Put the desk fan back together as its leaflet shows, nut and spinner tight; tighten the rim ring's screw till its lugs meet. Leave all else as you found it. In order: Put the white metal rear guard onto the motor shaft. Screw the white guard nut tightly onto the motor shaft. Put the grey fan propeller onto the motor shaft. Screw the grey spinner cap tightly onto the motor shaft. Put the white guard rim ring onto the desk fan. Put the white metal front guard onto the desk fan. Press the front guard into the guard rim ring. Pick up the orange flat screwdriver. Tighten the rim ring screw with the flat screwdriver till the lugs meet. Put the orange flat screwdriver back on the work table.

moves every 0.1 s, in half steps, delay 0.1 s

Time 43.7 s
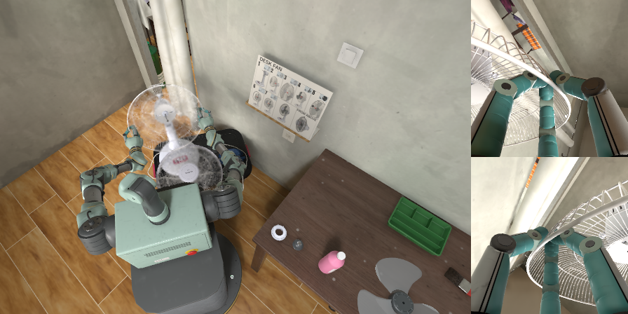C557 R447795524462495592408500462000t500490647i505505646m496506646e500777409 L350793487465494594406500465001t500508647i506493645m496493646e342756380

hold
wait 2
R496488498
L500490500
hold
hold
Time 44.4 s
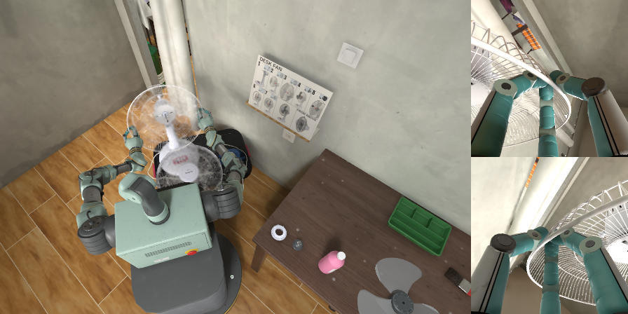C557 R447795524462495592408499462000t500490647i505505646m496506646e500778408 L350793486465494594406500465001t500508647i506493645m496493646e341756380

R494486500 L500490502
R494486502
R494486504 L498490504502496498500
L500490504
hold
L500490502
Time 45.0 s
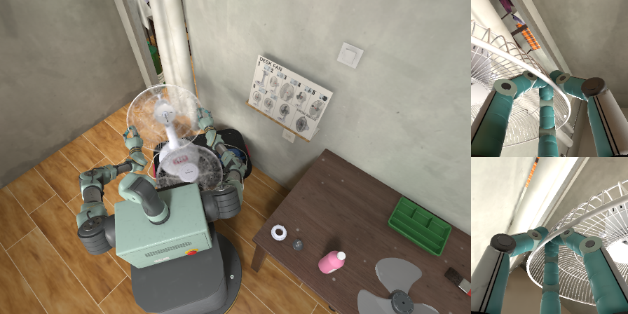C557 R446795524462495592408499462000t500490647i505505646m496506646e500777409 L350793487465494593406501465001t500508647i506493645m496493646e342757380

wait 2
R496486500 L500490502
R496486502 L500490504
R494486504502502500500 L498492506
R494486504 L498492506
R492488506 L496492506
L496492506
R494488504 L498492506
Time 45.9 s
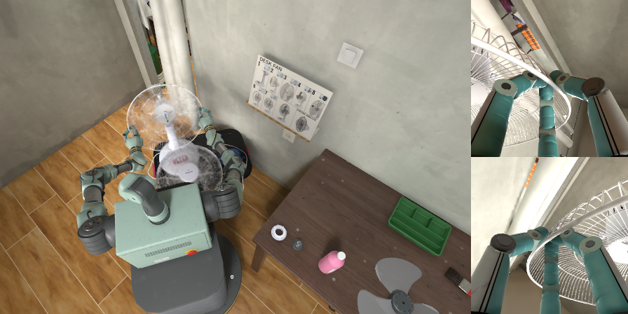C557 R446795525462495592408500461000t500490647i505505646m496506646e499776410 L350793488465494593406501465001t500508647i506493645m496493646e343757381

hold
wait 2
Rm535477461 Lt500468475i467523465m533523463
Rt500523484i475483476m525482475 Lt500478484i476517478m524518476
Rt500502495i497496493m502495493 Lt500499495i498505494m502505493
Rt500486500i515506501m484506500 Lt500515500i515495501m484494501
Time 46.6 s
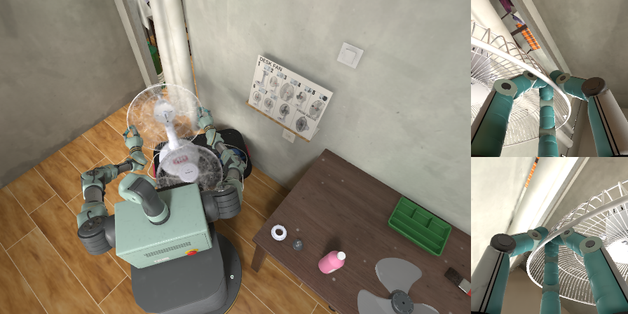C557 R446795526461495592408500461001t500489646i505505645m496505646e498775411 L350793488465494593406501465001t500509646i506494645m496494645e344757381

R496488500t500484501i517508502m482508502 Lt500517500i516493502m482493502
Rt500485501 Lt500516502
Rt500494500m492504501 Lt500506501i507496502
Rt500499500
Rt500502501 Lt500498500
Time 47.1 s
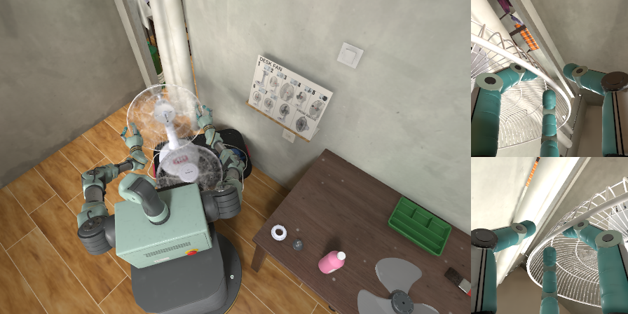C557 R445794526462494593407500462036t500473646i522513647m478513647e497775411 L350793488463494593407501463036t500527647i522487646m478487647e344757381

Lt500499500m499500500
Rt500501500
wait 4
R500494494
hold
R500494494
hold
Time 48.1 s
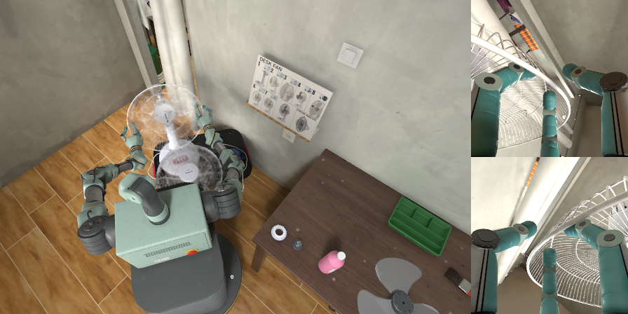C557 R445794526463494593407500462036t500474647i522513647m477513646e497775411 L349793488463494593407501463036t500526647i522487647m478487647e344757381

hold
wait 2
Re500486510
Re506480516
R500494496e508474520
Re508474520
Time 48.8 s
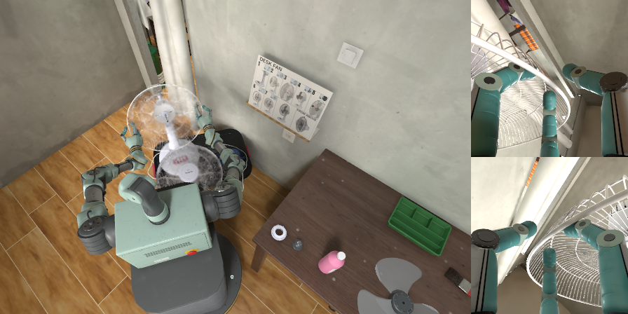C557 R445794526462494593407500462036t500474647i522513647m477513646e499773412 L349793488463494593407501463036t500526647i522487647m478487647e344757381

Re506472522 L500496498
Re504470522
Re502470522
Re498470520
Re496470520
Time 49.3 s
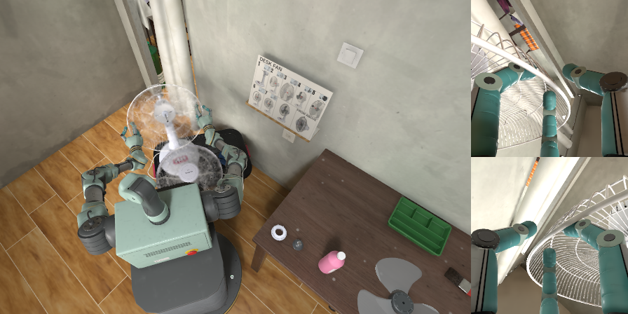C557 R445794526463494593407500462036t500474647i522513647m477513646e501768416 L349793489463494593407501463036t500526647i522487647m478487647e344757381

Re494470520
R504492492496500498500t500493500i506503500m494503500e512466520 L502496492t500506500i506497500m494497500
R510486478484502494500t500485500i513507500m487508500e550460514 L508490478t500515500i513492500m487493500
R516480462470502488500t500478500i519511500m481511500e584452510 L514486464t500522500i519489500m481489500
R518474450462500486500t500475500i523513500m478513500e594442508 L518482454t500521500i520489500m481489500
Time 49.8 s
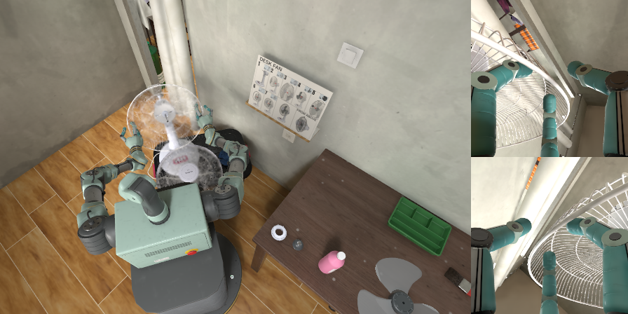C557 R446793525463499593407500463055t500464647i530517647m469518647e504762419 L350792487463494593407501463055t500537647i530483647m470483647e343757381

R516472444458498484500e584426512 L518480450
R514468444456496484500 L516480450
R514462440454504490500 L514476446494502498500e462484480
R516450434454518500500 L508470438482504498500i501499500
R518436426452530506500 L504458428470508496500
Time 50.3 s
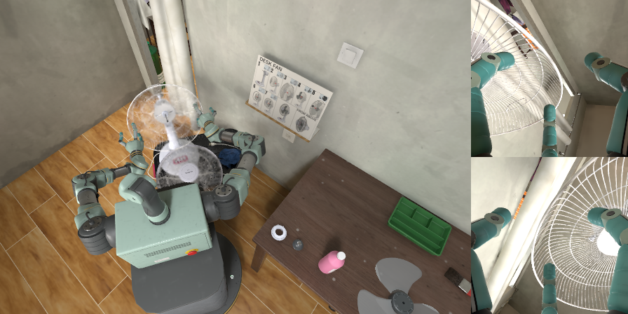C557 R450786512467532589406496466099t500442647i550529647m451529647e524742422 L354788476464498593407501464091t500554647i547473647m454474647e333755375

R520422416448540512500 L496448414454512496500
R520412410446544514500 L492438404440516494500e402384452
R520404406444548516500e502406514 L488432396430518492500
R520400406444548514500 L488430394426520492500
R522398406442550514500 L488432392424520492500
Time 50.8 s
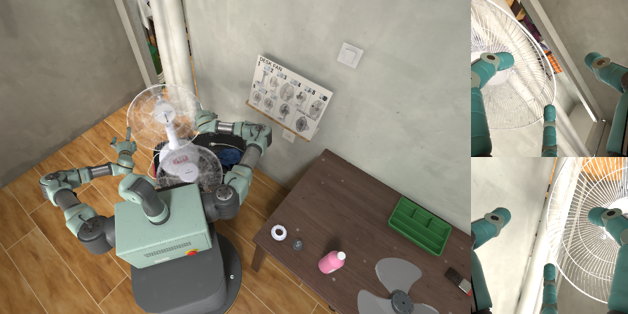C557 R455770494488562578402480501099t500442647i550529647m450529647e528724424 L352777457474537589403492475092t500554647i547473647m454473647e314732365

R522400406442550516500 L488432392424518492500
R522398408444550516500 L488432394424518490500
R522398410444552516500 L488432394424518490500
R524396410444552516500 L488432396424518490500
R524396410444552516500 L490430398424518490500
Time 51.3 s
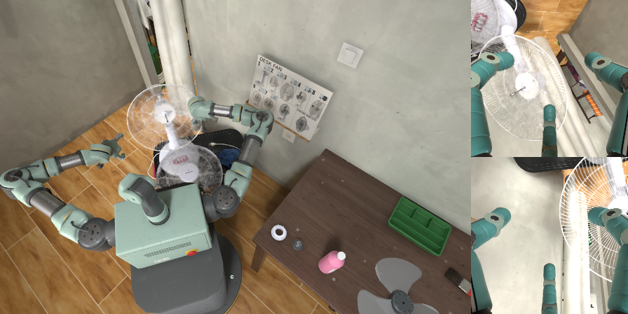C557 R461752475502587549412479542099t500442647i550529647m450529647e527703424 L350766434487579560401489493092t500554647i547473647m454473647e306704352

R524398410444552516500 L490430398424518490500
R524398412442552516500 L490430398424518490500
R524400412442552518500 L490432400424518490500
R522404418446550516500 L492436406428518490500
R516428440462536512500 L496452432448514492500
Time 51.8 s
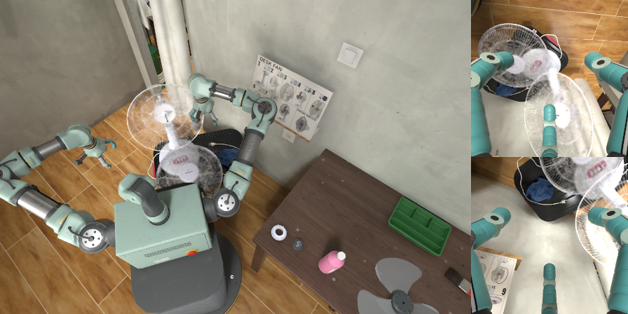C557 R466732455502600510435494575099t500442647i550529647m450529647e528683418 L347754412498599513401497510092t500554647i547473647m454473647e308688347

L498470464
hold
hold
hold
R500496498500502500500 L502496498
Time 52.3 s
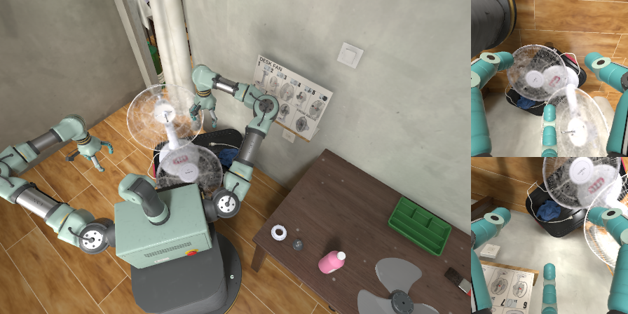C557 R467728451500600501441499581099t500442647i550529647m450529647e528679416 L347750407501600501401500514092t500554647i547473647m454473647e309685347

hold
hold
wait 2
R502500502
R502502502
hold
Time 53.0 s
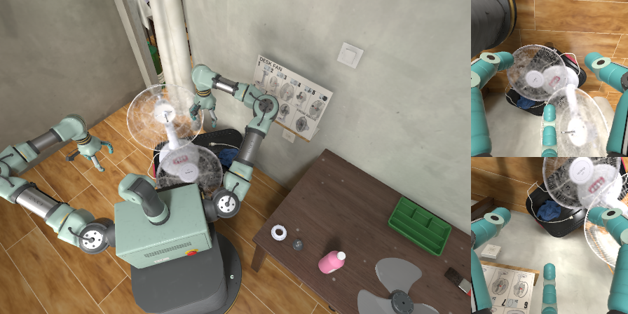C557 R467728451500600500442499582099t500442647i550529647m450529647e528679416 L347750407500600501401500514092t500554647i547473647m454473647e309684347

R502500498
hold
hold
B498500497
B490498486
B479496471
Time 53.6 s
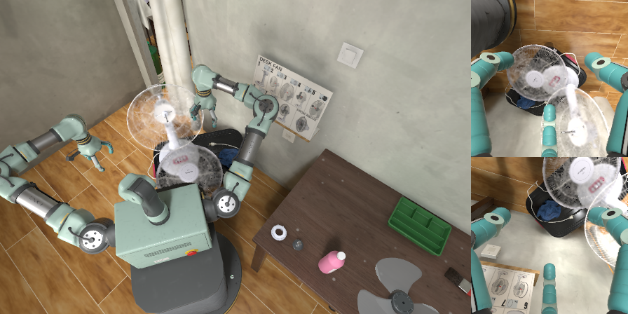C557 R468728451500600500443500582099t500442647i550529647m450529647e530679413 L348750408501600501401500514092t500554647i547473647m454473647e310684348

B468495455
B460494443
B453493434
L500498498 B450492430
B450493430
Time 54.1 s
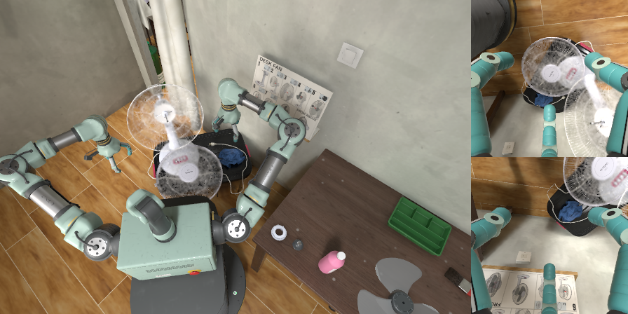C557 R502728424500600501460499591099t500442647i550529647m450529647e557679372 L375750405500600501406500533092t500554647i547473647m454473647e328684354

B454493434
B460494443
R496498502 B468495455
B479497470
B491498486
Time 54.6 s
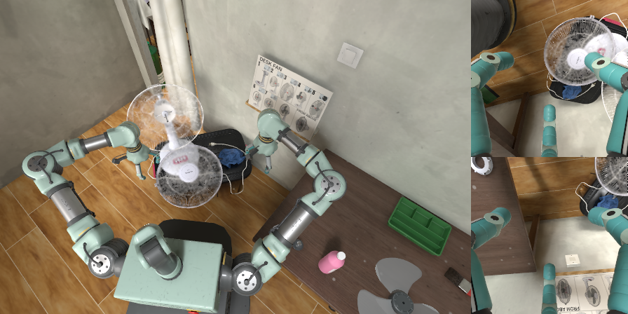C557 R531728389500600501479499598099t500442647i550529647m450529647e572679332 L403750397500600501415500552092t500554647i547473647m454473647e345685358

B497495493
B497487489
B494477480
B490467471
B487458462
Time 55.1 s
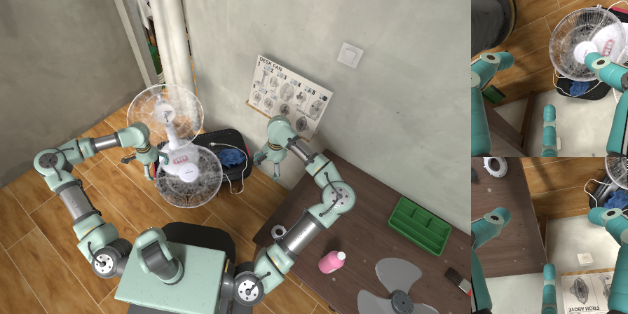C557 R542728383501600500485500599099t500442647i550529647m450529647e584679319 L415751397501600500418501557092t500554647i547473647m454473647e358684360

B484450455
B482444449
B481440445
B480437442
B479435440
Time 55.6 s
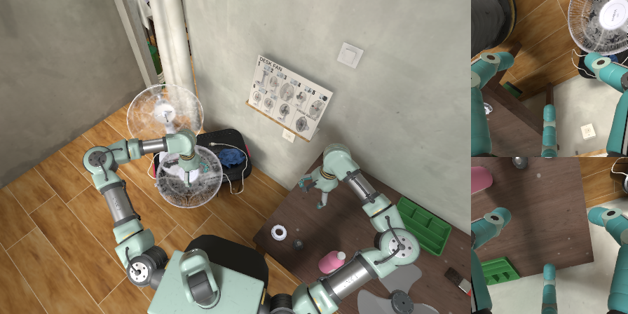C557 R587728349500600500503500600099t500442647i550529647m450529647e617679279 L465750387501600500429500571092t500554647i547473647m454473647e403684361

B478434439
B479435441
B480439444
B482444448
B484450454
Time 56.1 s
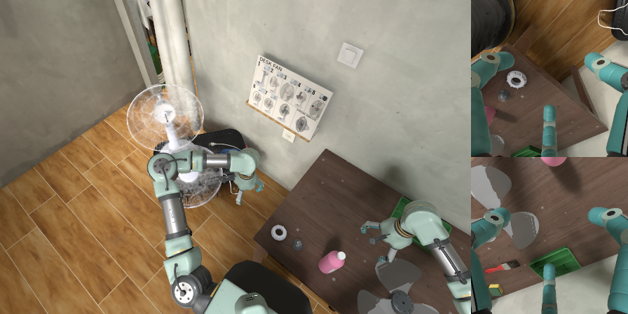C557 R628728305500600501522499597099t500442647i550529647m450529647e641679237 L515750366500600500444500583092t500554647i547473647m454473647e444684355

B487457461
B489465469
B492475477
B496485486
hold
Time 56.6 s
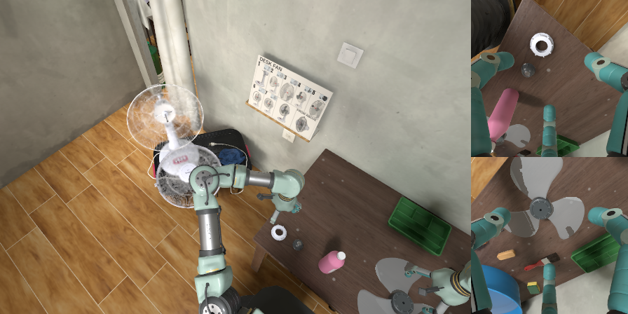C557 R651728270500600501536499593099t500442647i550529647m450529647e654679200 L548750345500600500457500590092t500554647i547473647m454473647e477685344

hold
hold
hold
hold
hold
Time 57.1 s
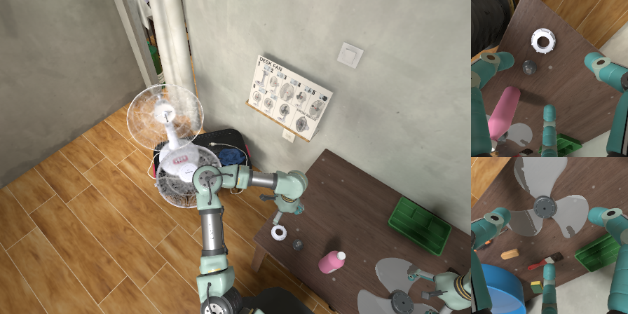C557 R651728270500600500536500593099t500442647i550529647m450529647e655679199 L548750346501600500457501590092t500554647i547473647m454473647e477685344

hold
hold
hold
hold
hold
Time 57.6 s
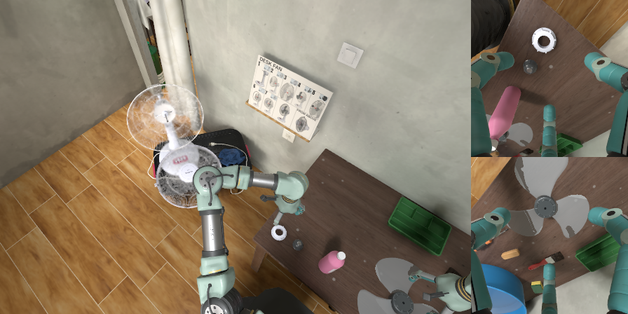C557 R651728270500600501536499593099t500442647i550529647m450529647e655679199 L548750346501600500457500590092t500554647i547473647m454473647e477685344

R506516498500476500500 L500508496
R512534498500454500500 L502520494
R516550498500436500500 L504530492
R518552498500430500500 L504532492
R518554498500428500500 L504532492
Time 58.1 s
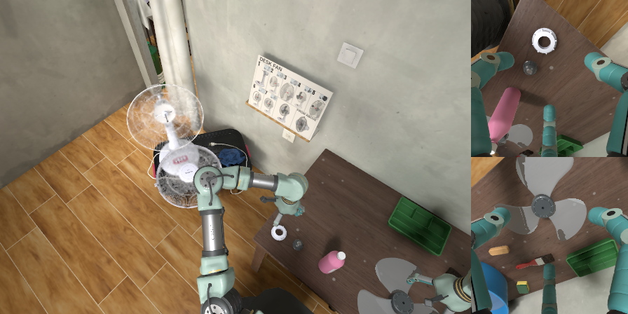C557 R653734270500600500512500599099t500442647i550529647m450529647e657687200 L549754345501600500457500590092t500554647i547473647m454473647e478687345

R518552496500428498500 L504532490
R518554496500428498500 L504532492
R518552498500428500500 L504532490
R518554498500428500500 L504530492
R518554498500428500500 L502532492
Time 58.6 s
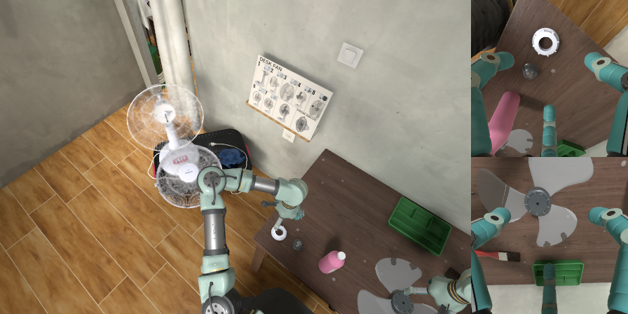C557 R657745270500600500461500592099t500442647i550529647m450529647e661699200 L550761344501600500457500590092t500554647i547473647m454473647e480690347

R518554498502428498500 L504532492
R518552498502428498500 L502532492
R518552498500428498500 L504532492
R518554498500428500500e504570508 L504532492
R518554500500428500500 L504532492
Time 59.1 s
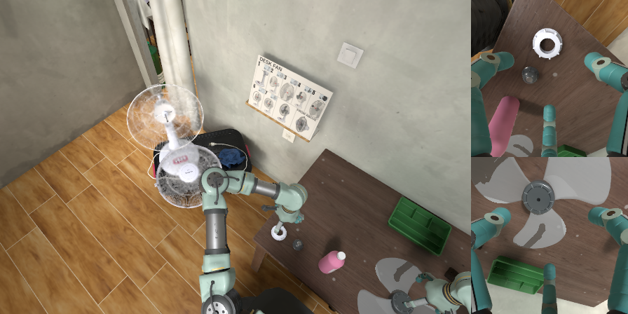C557 R661757270500600501420500560099t500442647i550529647m450529647e662712200 L551768342501600500457500590092t500554647i547473647m454473647e482694348

R518554500500428500500 L502532492
R518554498500430498500 L502532492
R518554498500428498500 L502532492
R518552498500428498500 L504532492
R516550498500432500500 L504530492
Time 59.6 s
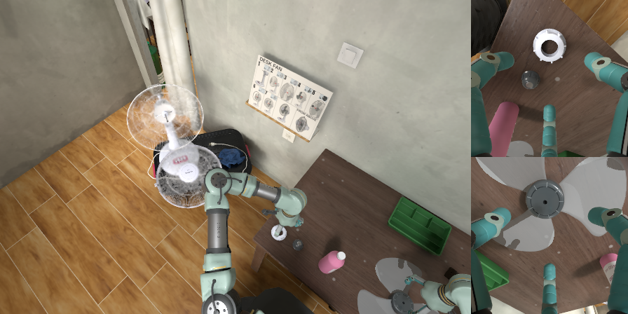C557 R665769270500600500401500513099t500442647i550529647m450529647e662725200 L552775341501600500457500590092t500554647i547473647m454473647e484698349

R512534498500452500500 L502520494
R506518498 L500510496
hold
hold
hold
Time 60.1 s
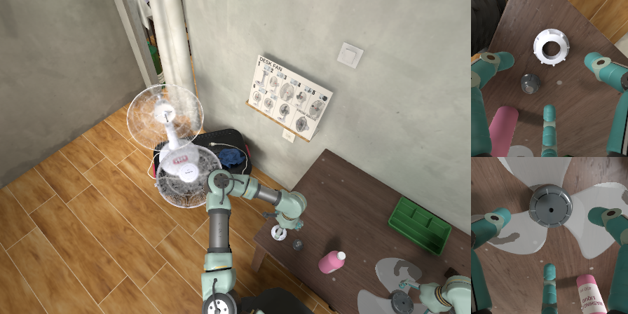C557 R667774270500600500401500486099t500442647i550529647m450529647e662729200 L552779340501600500457500590092t500554647i547473647m454473647e484700349

R498534500 L500536498
R496572500500498500500 L500574500
R496594500 L498596500
R496590500 L498590502
R498572498502498498500e486558500 L494572502500502500500
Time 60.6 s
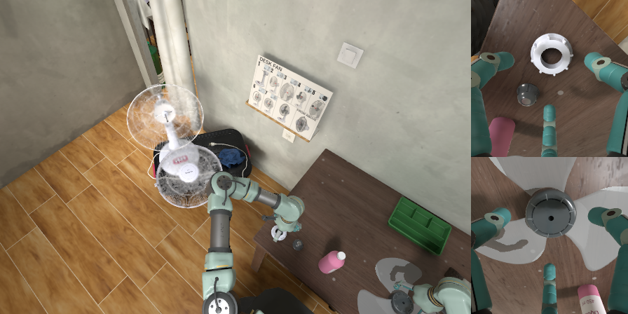C557 R667787270500600500401500486099t500442647i550529647m450529647e660738200 L552792341500600500457500590092t500554647i547473647m454473647e486708351

R498556494e488546500 L492556502
R498544492e488542500 L492546502502502500500
R498538494500498500500e490532500 L492540502502502500500
R500528496 L494528502
hold
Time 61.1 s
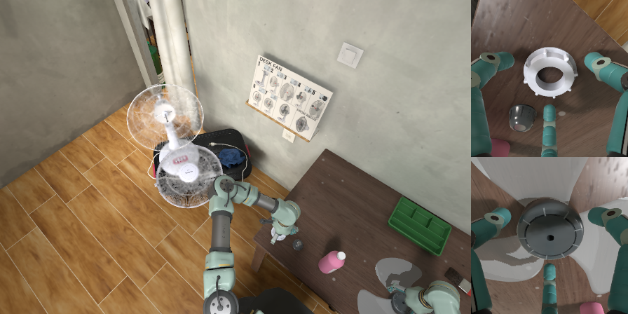C557 R667797269500600501401500484099t500442647i550529647m450529647e658745199 L551802341500600500458500591092t500554647i547473647m454473647e487714351

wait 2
L498498498
hold
Rt500507500i496498500m505497500 Lt500496500i496502500m504502500
hold
Rt500505500 Lt500496500i496502500m504502500
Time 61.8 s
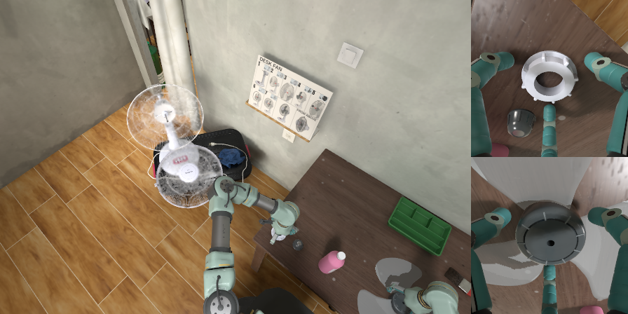C557 R667799269500600500401500484094t500446647i548528647m452527647e658746199 L551803341500600500458500591088t500552647i545474647m455474647e487716351

Rt500501500i496498500m504497500 Lt500495500i496502500m504502500
Ri496498500m504497500 Li496502500m504502500
Rt500504500i496498500m504498500 Lt500495500i496503500m504502500
Ri496498500m505498500 Lt500495500i496503500m504503500
Rt500505500i496498500m505498500 Lt500495500i496503500m504503500
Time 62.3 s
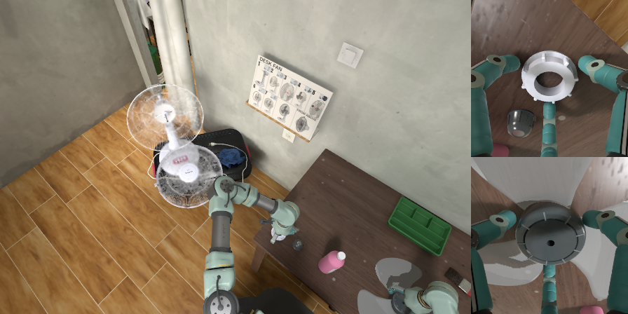C557 R667798269500600500401500484082t500450647i543525647m458524647e658746199 L551803341500600500458500591075t500545647i540477647m461477647e487716351

Rt500505500i496498500m504498500 Lt500495500i495502500m504503500
Rt500505500i500500499m500499500 Lt500494500i495502500m505502500
Rt500506499i491495499m508495499 Lt500494500i495503500m505502500
Rt500520495i473484493m526485492 Lt500498499i498501499m502501499
Rt500533489i458475482m541476481 Lt500486495i482511494m518511494
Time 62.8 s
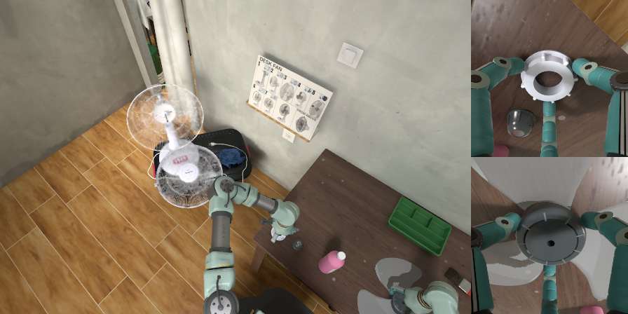C557 R667799269500600500401500484075t500455647i541524647m462522646e658746199 L551803341500600500458500591065t500539647i535479647m465479647e487716351

Rt500537486i455474477m544475476 Lt500472489i466520484m534520484
R498496498t500536487i455474478 Lt500464483i457525474m543525474
Lt500465484m542525475
Lt500466485
Lm541526475
hold
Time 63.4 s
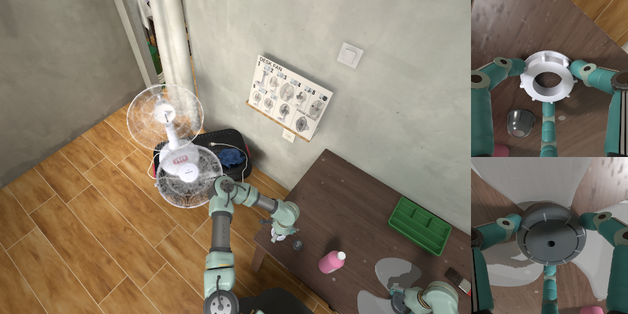C557 R667799269500600500401500484073t500457646i540524646m463522646e658746199 L551803341500600500458500591060t500536646i534480646m467480646e487716351

hold
hold
hold
R498494500
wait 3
R498466498 L500472498
R498436498 L500446498
R498410498 L500424498e494452498
R492400496 L502416500e498444496
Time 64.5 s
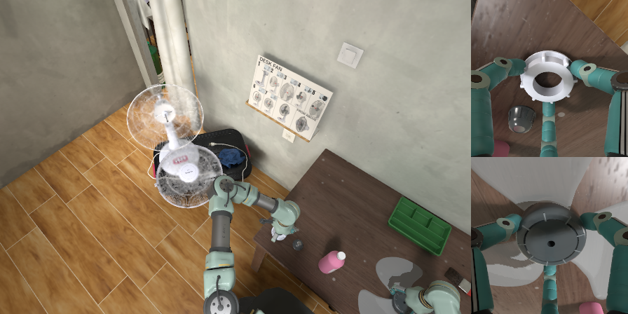C557 R667793269500600500401500484073t500457646i540524646m463522646e659741199 L551799341500600500458500591060t500536646i534480646m467480646e486712351

R486388496 L510408502
R478376496 L520400506i457524474m541527475
R474366496 L530394508
R468362496 L538390512
R466360496 L542388512
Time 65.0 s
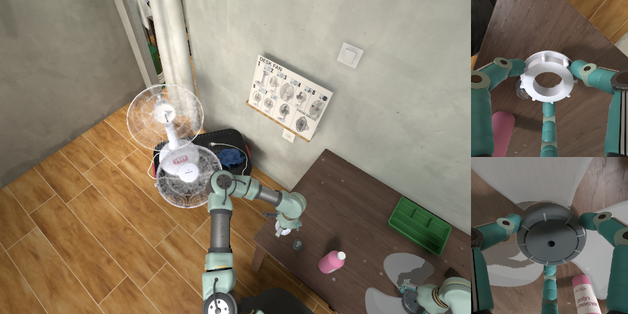C557 R664769269500600501401501484073t500457646i540524646m463522646e662724200 L555779343500600500458500591060t500536646i533480646m466480646e487699349

R466360496 L544386512
R466360496 L544386512
R468368496 L542392512
R476406498e488418510 L530422508
R486448498e492454506 L516456504
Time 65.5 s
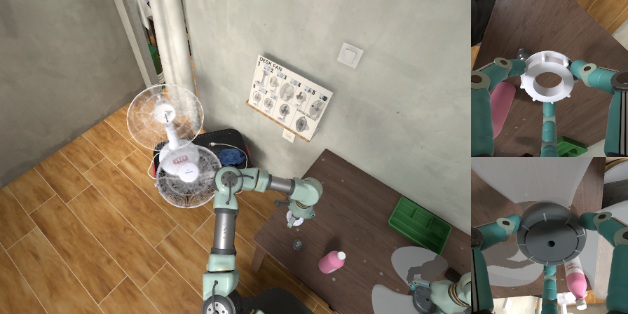C557 R657741268500600501401500484073t500457646i540524646m463522646e661702201 L564757346500600500458500591060t500536646i533480646m466480646e494686346

hold
hold
hold
Ri455475478
hold
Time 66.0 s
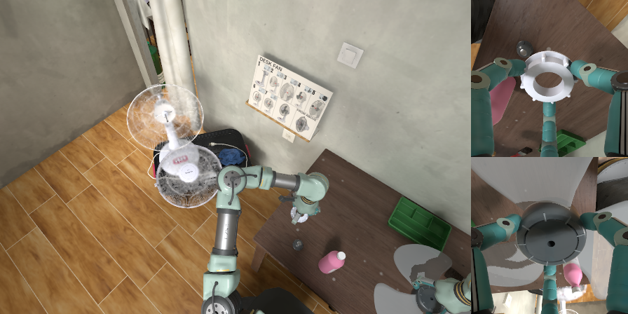C557 R656738268500600500401500484073t500457646i540524646m463522646e661700201 L565754346500600500458500591060t500536646i533480646m466480646e495685345

B500501500
B501510499
B502524496
B503536494
B503538495
B502529497
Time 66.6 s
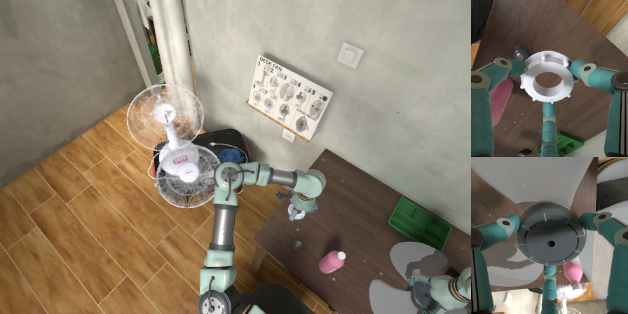C557 R652738272500600501401500485073t500457646i540524646m463522646e655700206 L561753351500600501459499591060t500536646i533480646m466480646e490686352

B501514499
B502508504
Rm544476477 B503512511
B504523519
B506534527
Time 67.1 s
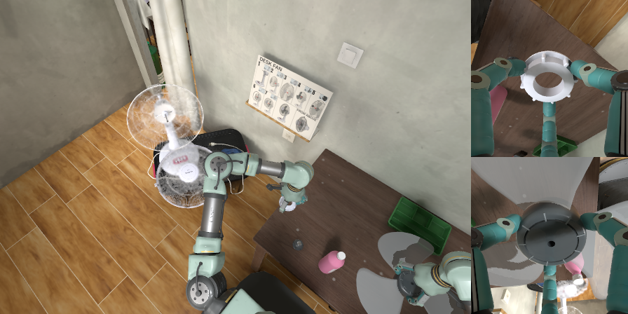C557 R645738281499600501401500484073t500457646i540524646m463522646e647700218 L553753359499600501458499591060t500536646i533480646m466480646e479685361

B508544534
R488492508 L488502508498500498500 B509551540
B509557545
B510561549
B510565552
